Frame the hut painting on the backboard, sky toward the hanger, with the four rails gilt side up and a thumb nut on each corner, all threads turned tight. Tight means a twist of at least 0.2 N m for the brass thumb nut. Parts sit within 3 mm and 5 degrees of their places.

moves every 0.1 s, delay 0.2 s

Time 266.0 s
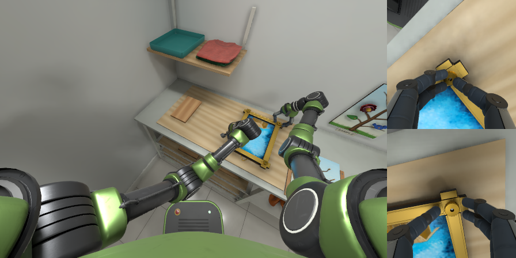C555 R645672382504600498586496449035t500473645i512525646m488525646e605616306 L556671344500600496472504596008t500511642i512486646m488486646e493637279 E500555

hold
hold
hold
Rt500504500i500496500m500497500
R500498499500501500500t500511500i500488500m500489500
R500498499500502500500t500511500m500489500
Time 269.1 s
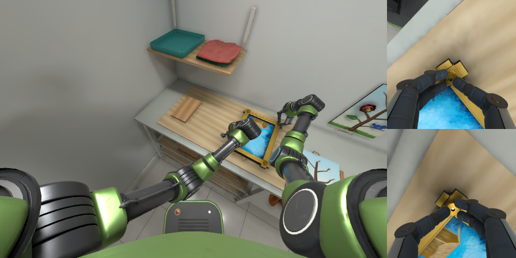C555 R646671383501600497513497401008t500489641i512513645m488516645e597629299 L557671344501600496472504596008t500511642i512486646m488486646e494637280 E500555

hold
R499508500499508500500 L500508499500508500500
R500509500499515500500 L500509499500514500500
R500509500499520500500 L500510499500519500500
R500509500500521500500i500488495 L500510499499520500500t500488495i500512495m500512495
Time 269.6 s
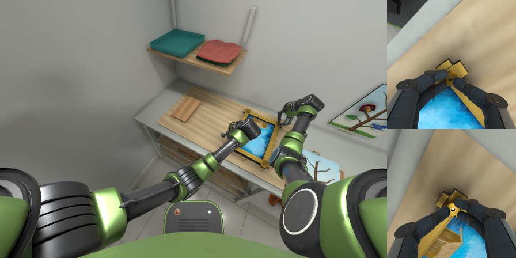C555 R647671383501600497507497400008t500490641i512513645m488516645e597630299 L557671345501600497477503597008t500511642i512486646m488486646e494638280 E500555

R499507500500516501500t500505498i500495497m500491497 L499508499499517501500t500495498i500507497m500506497
R498505500500511501500t500492502i500507500m500502500 L499506499499512501500t500508502i500496500m500495500
R498503500500507500500t500482504i500515501m500510501 L499505499499508501500t500517504i500488501m500487501
R498502500499506500500t500479505i500517503m500511502 L499503499499506500500t500520504i500486501m500485501
R499498499t500483503i500511502m500511502 L499501499t500523505
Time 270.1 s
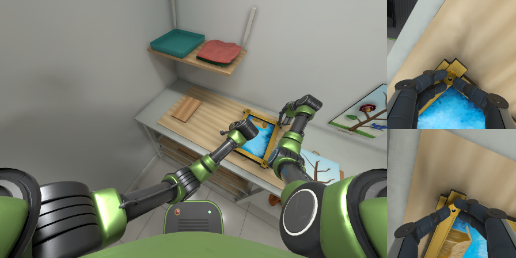C555 R647672383499600497487497401018t500484643i512518645m488520645e595631298 L557671344499600497496503600012t500511641i512481646m488482646e492639279 E500555

R499493499500504500500t500494501m500505501 L499496499500504499500t500512502i500496501m500495501
R499490497t500499500i500501500m500501500 L498491498t500504500i500499500m500499500
R499488498m500499500 L498488498t500498500
R499486498 L498487498
R499487499t500501500 L499487499t500497500
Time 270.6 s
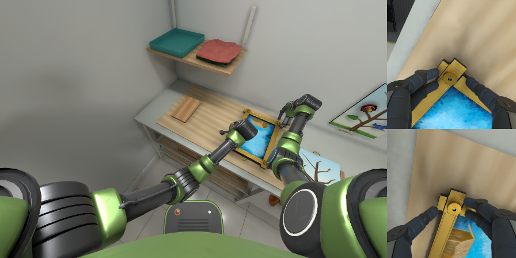C555 R646670382499600497483496402042t500470646i512528647m488529647e594631297 L556670343500600496500504600043t500532646i512472647m488472646e490640278 E500555

R499490499
hold
hold
R499498499
hold
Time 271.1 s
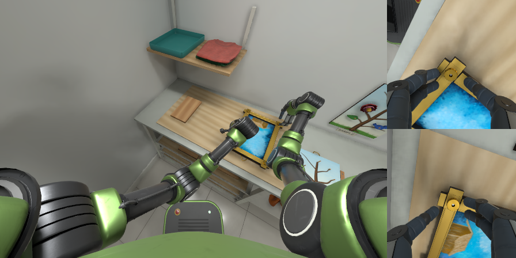C555 R646667382499600497483496402040t500471646i512528647m488528647e594631298 L556667343500600496500504600040t500529646i512472646m488472646e491639278 E500555

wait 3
L499499499 B500500498
B501499492
B502497482
B502496472
B503495462
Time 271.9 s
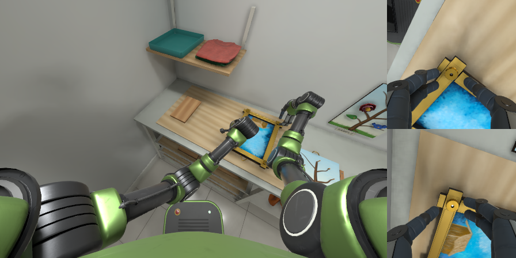C555 R646667382499600496483496402040t500471646i512528647m488528647e596631297 L556667343500600496500504600040t500529646i512472646m488472646e492639278 E500555

B504493454
B505492446
B505491439
B505490432
B505489426
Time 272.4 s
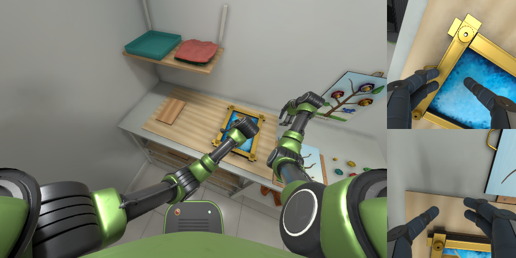C555 R646667382499600496483496402040t500471646i512528647m488528647e597631296 L556667343500600496500504600040t500529646i512472646m488472646e493639279 E500555

B506489422
B506489418
B506488416
B506487415
B507488416
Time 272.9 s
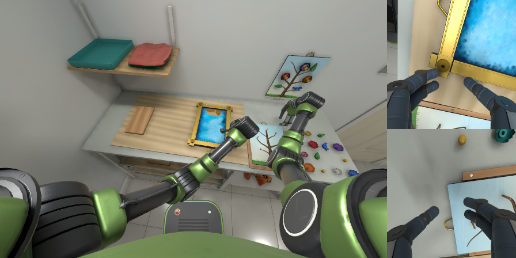C556 R646667382499600496483496402040t500471646i512528647m488528647e597631295 L556667343500600496500504600040t500529646i512472646m488472646e493639279 E500555

B507488417
L499499499500500500500 B506488419
B506489423
B505490428
B505491434
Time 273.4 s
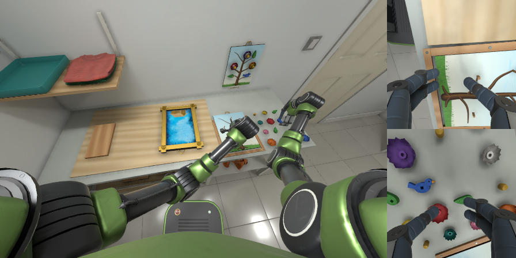C556 R646667382499600496483496402040t500471646i512528647m488528647e597631295 L556667343500600496500504600040t500529646i512472646m488472646e493639278 E500555

B505491441
B505493448
B504494456
B503495465
B502496475
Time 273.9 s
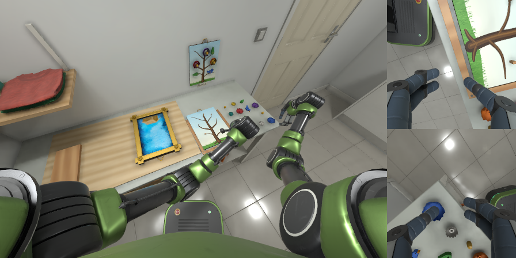C555 R646667382499600497483496402040t500471646i512528647m488528647e595631297 L556667343499600496500504600040t500529646i512472646m488472646e492639278 E500555

B501498484
hold
hold
hold
hold
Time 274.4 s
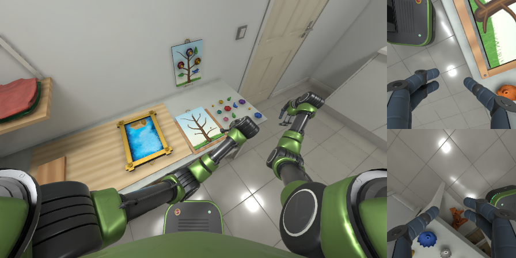C555 R646667382499600497483496402040t500471646i512528647m488528647e594631298 L556667343499600496500504600040t500529646i512472646m488472646e491639278 E500555

hold
hold
hold
hold
R490497496503498498500t500501500i500499500m500499500 L489499501502497498500t500499499
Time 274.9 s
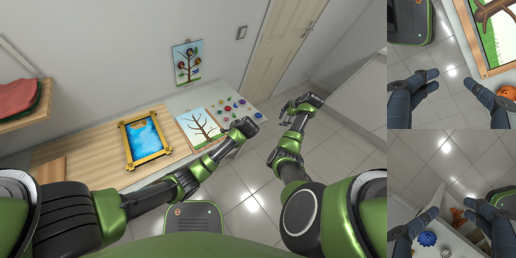C555 R646667382499600496483496402040t500471646i512528647m488528647e594631298 L556667343499600496500504600040t500529646i512472646m488472646e491639278 E500555

R479496493507494495500t500504499i500496499m500496499 L477498503504493496500t500495499i500503500m500503500
R459495488514489491500t500502500i500498500m500498500 L457497507507487492500t500498500i500502500m500502500
R441492482520484487500t500504499i500497499m500497499 L439496511510481489500t500496500i500503500m500503500
R426490478524480484500t500500501i500501500m500500501 L424495513513477487500t500501500i500501500m500500501
R419489475526477483500i500501500m500501500 L417495515514474486500
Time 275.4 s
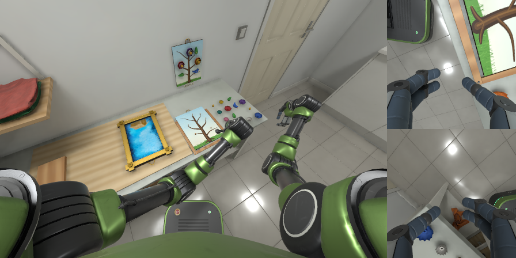C556 R637666380507599508492509401035t500474645i512526646m488526646e586640289 L546667345506600502490498599034t500526645i512474646m488474646e483644275 E500555

R416489474526475483500m500501500 L414495515514472486500m500499500
R417490474525475483500 L414496515514471487500
R417491474524475484500 L414496515513471488500
R417492475522474485500 L415496516512470489500
R417492475520474487500 L415496516510470490500
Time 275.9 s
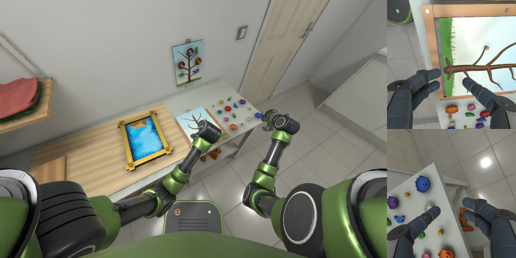C555 R607663372520587544528538412036t500473646i512526646m488526646e565656261 L515665353520595525453487587036t500527645i512474646m488474647e463654264 E500555

R418493476518473488500 L415497516509469491500
R419494476516473489500 L415498516507469492500
R419495476513473489500 L415498517505469493500
R419496477510472490500 L415499517503469494500
R419497477506472490500 L416499517501469495500
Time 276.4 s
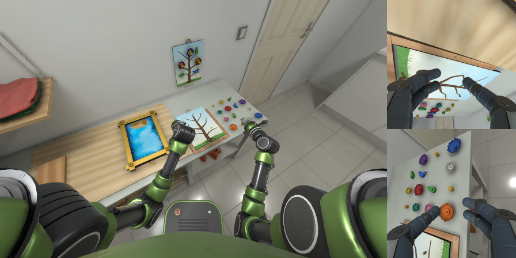C555 R575660364513571569562549439036t500473646i512526646m488526646e554658237 L483664360517588543421486560036t500527645i512474646m488474647e453657257 E500555

R419499478503471491500 L416499517498469495500
R419500478500470491500 L416499518496469495500
R419501478496469491500 L416500519494469495500
R419501479493469490500 L416500519492469495500
R419502479490469489500 L416501519490470495500
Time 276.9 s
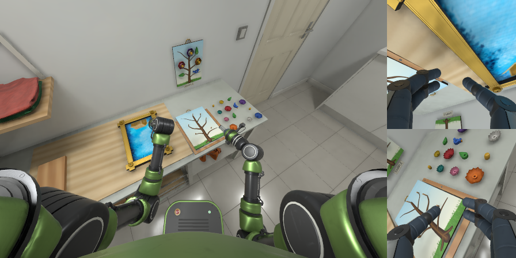C555 R544659356495567574586541469036t500473646i512526646m488526646e555657228 L450664368506589546403494523036t500527645i512474646m488474647e450656263 E500555

R419502480487469488500 L416500519488470495500
R419504480484469486500 L415501519486471495500
R419504480482469485500 L415501519485472494500
R418505480480469483500 L415501519483473493500
R418505480478469482500 L415501519482473492500
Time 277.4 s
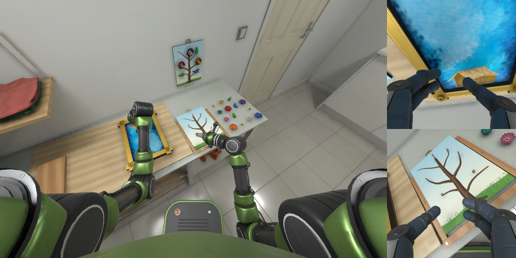C555 R512661348480580557597523502036t500473646i512526646m488526646e557658241 L417665375497595532401502484036t500527645i512474646m488474647e443650283 E500555

R418506480477469480500 L416501518482474492500
R418506481476469479500 L420501517482475492500
R419506481476470478500 L433500513485480493500
R422505482477472478500 L450500510489485495500
R436503484481478481500 L471499504493491497500
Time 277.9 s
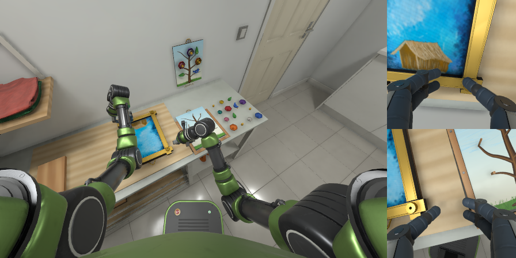C556 R478665338489598519591502541036t500473646i512526646m488526646e542654268 L384666382502600506414505450036t500527645i512474646m488474647e426632306 E500555

R453502487485483486500 L486499501
R473500491491490491500
hold
hold
hold
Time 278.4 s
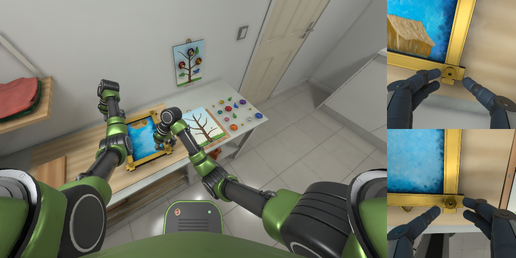C555 R463666334503600502582496558036t500473646i512526646m488526646e526644282 L379666383504600501417504444036t500527645i512474646m488474647e421624312 E500555

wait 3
L502498499
R502500499 L503498499
R503500500
hold
hold
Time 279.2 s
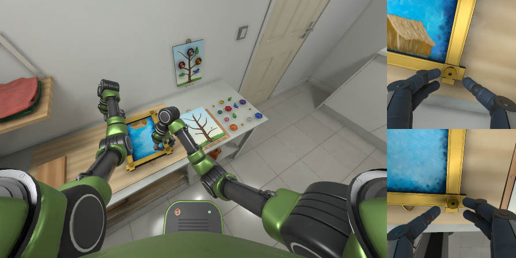C555 R463666334503600502581496558036t500473646i512526646m488526646e526644282 L379666383503600502417504444036t500527645i512474646m488474647e421624312 E500555

R501500499
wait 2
R501503498 L502502498
R501507498 L502505498
R501511498500496500500 L502510498500495500500
R501514498500493501500 L502513498500491500500
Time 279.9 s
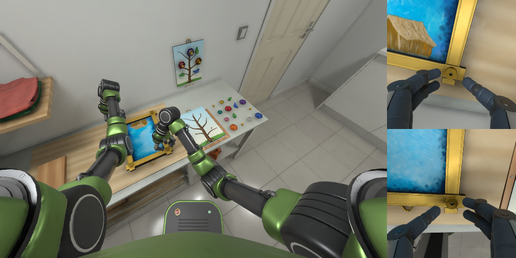C555 R463666334503600502581496558036t500473646i512526646m488526646e526644282 L379667383503600502417504444036t500527645i512474646m488474647e422624311 E500555

R501513499500489501500 L501513498500486500500
R501512499500489500500 L501511498500486500500
R501507499500491500500 L501506498500489500500
L501503498
hold
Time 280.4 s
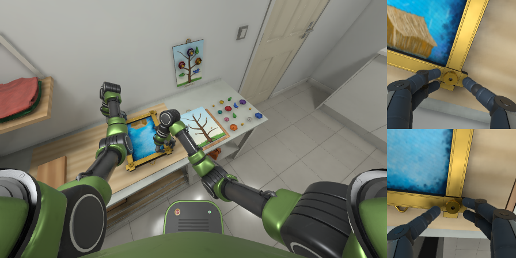C556 R463671334503600502575497566036t500473646i512526646m488526646e526644281 L379671383503600502425504434036t500527645i512474646m488474647e421623312 E500555

L501499499
hold
hold
R501499499500501500500t500510499i500492500m500492500 L501498500t500492500i500508500m500508500
R502498500t500513499i500489500m500488500 L500497500501501501500t500489500i500511500m500512500
R502498500500502500500t500508499i500488500m500488500 L500497500501502501500t500489500i500511500m500512500
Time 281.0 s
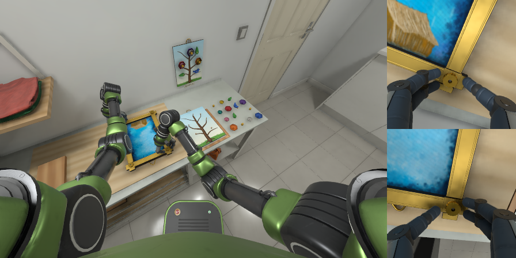C555 R463672334503600502573497568033t500475646i512525646m488525646e526644281 L379672383503600502427504431033t500525645i512476646m488475647e421623313 E500555

R502498499500502500500t500505500i500495500m500495500 Lt500495499i500504499m500504499
Rt500504499i500498499m500497499 L501498499500502500500t500489495i500509496m500509496
R501499499t500514495i500493497m500492497 Lt500481490i500515493m500515493
Rt500521490i500486494m500486494 Lt500480490i500516493m500516493
R501500499500503500500i500486494m500485494 L501499499500503500500i500517494m500516494
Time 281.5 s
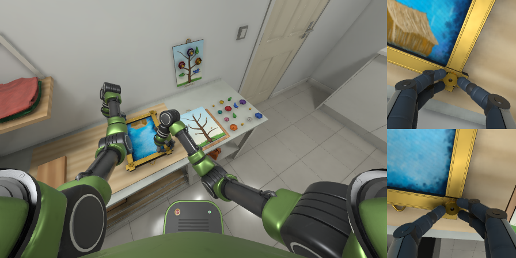C555 R463672334503600502574497567018t500482646i512517647m488517647e526645281 L379672383503600502426504433016t500517644i512484646m488484646e421623312 E500555

R501503500500513500500t500518492i500485494 L501504499500518500500t500487494i500513495m500512495
R501508500500526500500t500512495i500488496m500488496 L501507499500536500500t500486494i500514495
R501508500500537500500m500488495 L501508499500552500500m500513495
R501508500500542500500t500513494i500487495m500487495 L501508499499558500500
R501508500500533500500 L501508499499546501500
